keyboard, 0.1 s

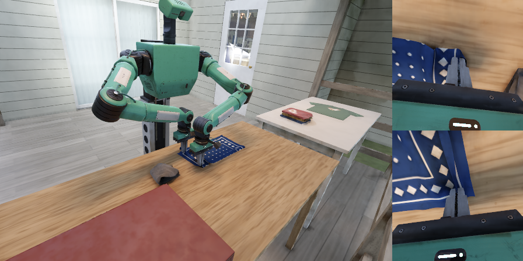R -27 567 908, 3 100 4, -78 5 -62, 2. L 61 568 801, 2 100 3, -78 4 -63, 2. Base. Camera 1391, 3 44 90, 100 -7 0

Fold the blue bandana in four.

R> d1 f1 z28 L> x2
